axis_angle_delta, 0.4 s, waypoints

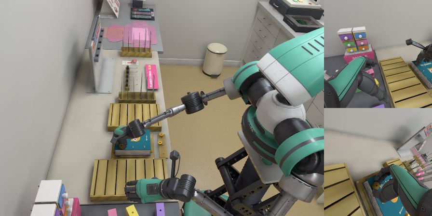R 619 -194 38, 0 0 -100, 50 -87 0, 23, tips 14 28 123, 23 68 125, 5 64 124, -9 40 60, -21 40 54. L 547 114 170, 0 -56 -83, -100 0 -1, 96, tips 15 12 123, 21 -106 124, 4 -106 125, -13 -107 122, -28 -104 102. Base. Camera 640 631 1001, -18 -73 -65, -98 16 9

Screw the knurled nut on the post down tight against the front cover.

right position: -0.1 -0.2 0.0; rotation: 0.00 0.01 1.00 49.4; gripper: 3.2; thumb: 0.1 -0.5 0.1; index: 0.0 0.3 0.0; middle: 0.0 0.6 0.1; ring: 0.0 0.0 0.3; little: 0.0 0.0 0.3
left position: 0.0 0.0 0.0; rotation: 0.69 -0.69 0.24 0.1
base: 0.0 0.0 0.0
